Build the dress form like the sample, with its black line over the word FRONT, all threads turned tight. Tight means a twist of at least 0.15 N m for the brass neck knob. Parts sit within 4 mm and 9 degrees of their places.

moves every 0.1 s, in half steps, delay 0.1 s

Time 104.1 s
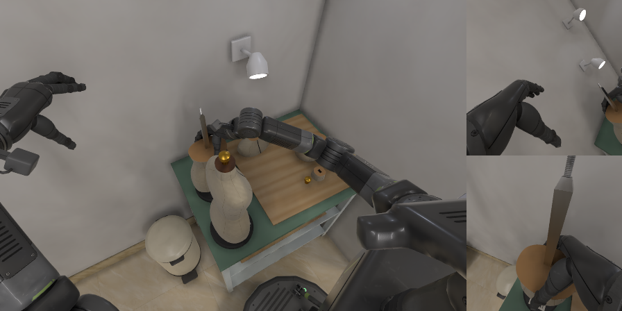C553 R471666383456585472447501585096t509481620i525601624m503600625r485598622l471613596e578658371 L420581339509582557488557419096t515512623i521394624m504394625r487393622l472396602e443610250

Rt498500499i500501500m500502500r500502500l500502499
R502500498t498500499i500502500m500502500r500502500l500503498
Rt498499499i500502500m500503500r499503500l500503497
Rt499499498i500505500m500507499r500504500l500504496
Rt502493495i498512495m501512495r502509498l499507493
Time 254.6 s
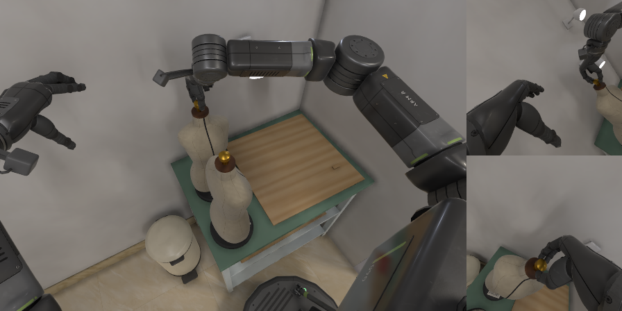C553 R473613386500600504469496595022t515528624i524565626m507564625r490541557l478541552e560575367 L420581339509582557488557419096t515512623i521394624m504394625r487393622l472396602e443602241

R504500496502594500500t501503499i500498499m500500499r500500503l501499502e404498428
R504498498500576500500t501502499l501499503
R504496498500568500500r500499503
R504498498500548500500t502505499i499497500m499499500
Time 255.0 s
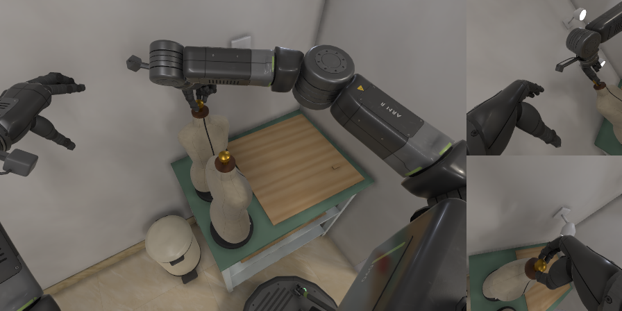C553 R473613385503600503536496593023t515527624i524565625m507564625r490542560l479540555e542574353 L419581339509582557488557419096t515512623i521394624m504394625r487393622l472396602e443602241

Rt502510498i499495499m499497499r500500499l500501500
R506498500500504500500t502513497i498493498m499495498r500500497l500501498
Rt502511497i499493498
Rt502510498m500496499r500500497l500501498
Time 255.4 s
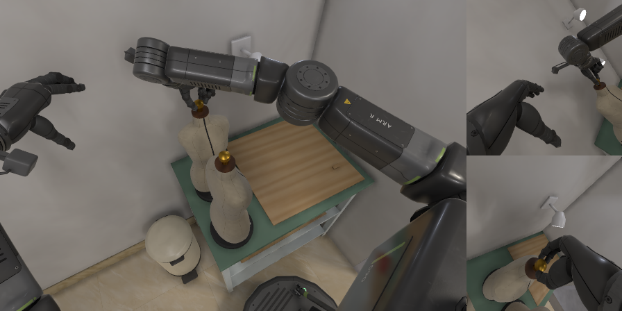C553 R473613385504600502555496583021t515528624i524565626m506564624r490541561l479540555e534576345 L420581339509582557488558419096t515512623i521394624m504394625r487393622l472396602e443602241

Rt502509498m500497499
R506498498500498500500t501504500i499497500m500499500r500500499
R506498498500494500500t499500500i499500500m500501500r500500501l500499501
R504498500500474500500t500499500i500501500
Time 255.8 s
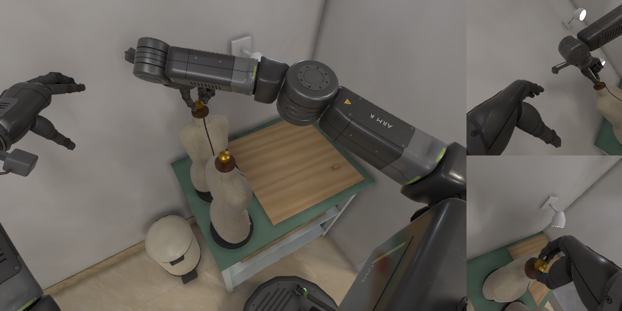C553 R473613385504600502555496584022t516528624i524565626m506563624r490541558l478541553e534576345 L420581339509582557488558419096t515512623i521394624m504394625r487393622l472396602e443602241

R504498500500448502500t500498500i500502500m500502500
R506498500500430502500t500498500i500502500m500503500
R508498501500416500500t500498500i500502500e582492569
R504498500500400500500e592494566
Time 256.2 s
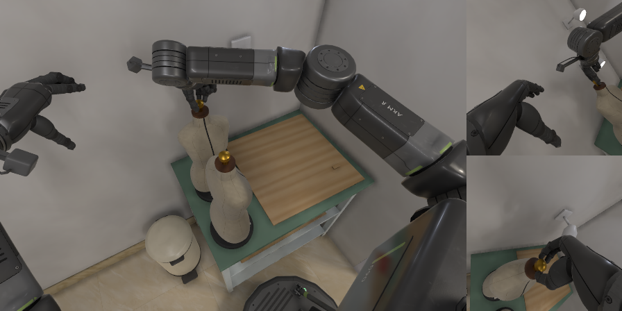C553 R473613385503600504519496598026t515525624i524568626m506566625r490541559l478540554e545574356 L420581339509582557488558419096t515512623i521394624m504394625r487393622l472396602e443602241

R504498500498390500500i500502500m500502500r500500502l501500502
R504498500498386500500r500499504l501499503
R502496500500386502500m501502501r500499505l501499504e587526546
R502498500500392502500t500499500r500499504
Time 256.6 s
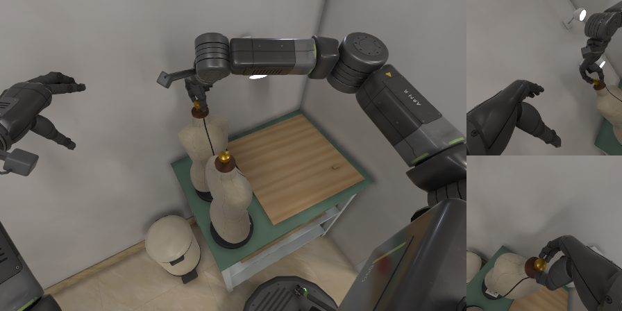C553 R473613385500600504443496582029t515525624i524570626m506568625r490541562l479539556e564575369 L420580339509582557488558419096t515512623i521394624m504394625r487393622l472396602e443602241

R502498500498398502500
R500500500498402500500i500500499m500501500r500500502l500500501
R500498502500406502500l500500501
R500498500500408502500
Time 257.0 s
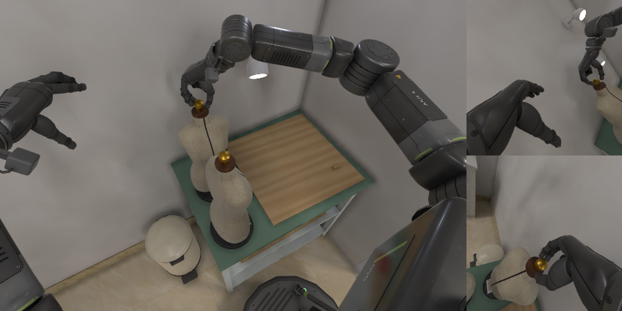C553 R473613386497600503403497524031t515524624i524570625m506570625r490540566l479539559e575582374 L420581339509582557488557419096t515512623i521394624m504394625r487393622l472396602e443602241

R500498500500408500500
R500498498500416500500
R500498498500432500500
R500498498500448500500
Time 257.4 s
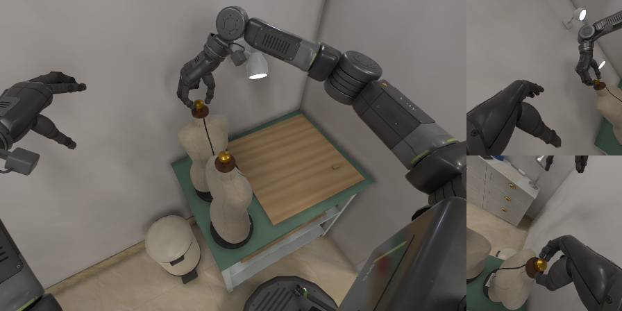C553 R473613386496600500407496463031t515524624i524570625m506570625r490540566l479539559e567587372 L420581339509582557488557419096t515512623i521394624m504394625r487393622l472396602e443602241

R502498498500454500500
R502498498502454500500
R502498496502462500500
R502498494500480500500
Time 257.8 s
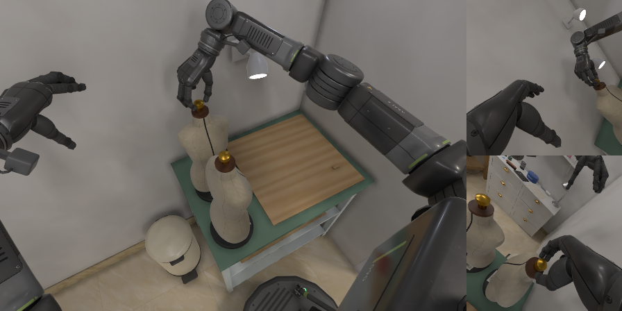C553 R473613386496600498425496434031t515524624i524570625m506570625r490540566l479539559e555584365 L420581339509582557488557419096t515512623i521394624m504394625r487393622l472396602e443602241

hold
hold
R506498498502500500500
R506498498
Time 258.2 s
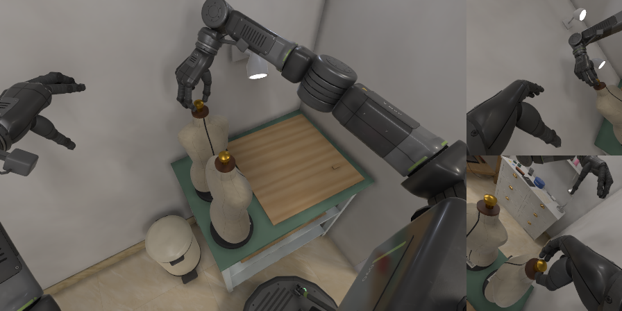C553 R472613386496600498428496430031t515524624i524570625m506570625r490540566l479539559e549582361 L420581339509582557488558419096t515512623i521394624m504394625r487393622l472396602e443602241

hold
hold
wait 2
R506500496
R506500494
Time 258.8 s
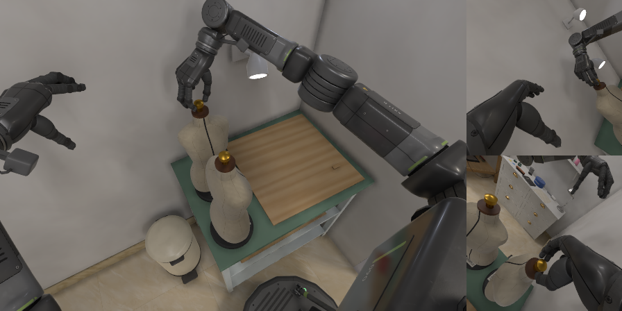C553 R472613386496600499428496430031t515524624i524570625m506570625r490540566l479539559e550582362 L420581339509582557488557419096t515512623i521394624m504394625r487393622l472396602e443602241

hold
hold
hold
R502498498500502500500t500504500i500497500m500495500
R502498498500506500500t500505500i500496500
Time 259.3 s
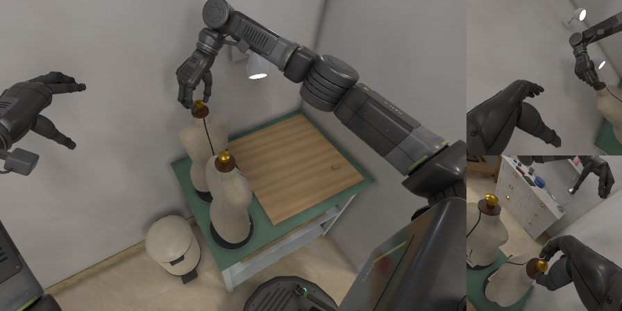C553 R473614386496600499428496430031t515524624i524570625m506570625r490540566l479539559e551583362 L420581339509582557488557419096t515512623i521394624m504394625r487393622l472396602e443602241

R502496498500508500500
R504498498500510500500t500501499i499501500m500500499
R504498498500528500500t500507498i499499499m500497498r500500499l500500499e546510527
R504498498500548500500t501510497i499497499m500496498r500500497l501500497
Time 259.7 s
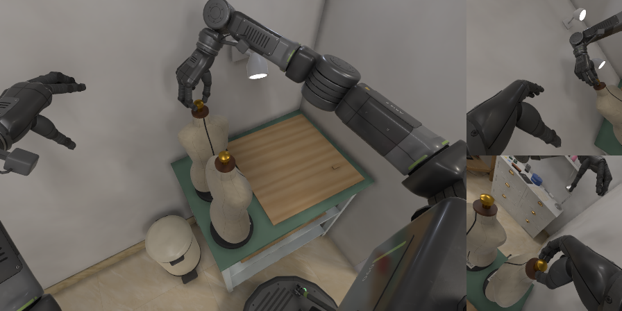C553 R473613386496600499425496434024t515527624i524567625m506566625r490540566l479539559e553584364 L420581339509582557488557419096t515512623i521394624m504394625r487393622l472396602e443602241

R506498496500558502500t501509498
R504496496500568502500t502509498m500496499r500500497
R504496496500580502500t502511497i499495499m500494498r500500497l500500497
R504496496500590500500t502513497i499493499m499493498e553478515
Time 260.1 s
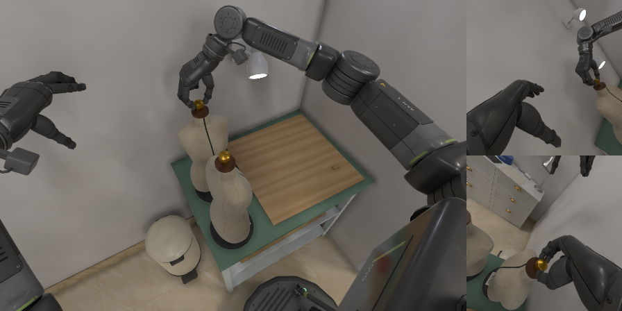C553 R473614386496600501405496468022t515529624i523567625m506566625r490540563l479539557e568586372 L420580339509582557488557419096t515512623i521394624m504394625r487393622l472396602e443602241

R504496494500592500500t502515496i499492498m499492497r500500497
R502498494498592500500t502515496i499491498m499491497r500500497l500501498
R502498496500598502500l500501498e482486493
R502498496500602500500t503515496i499490498m500490497r499501498
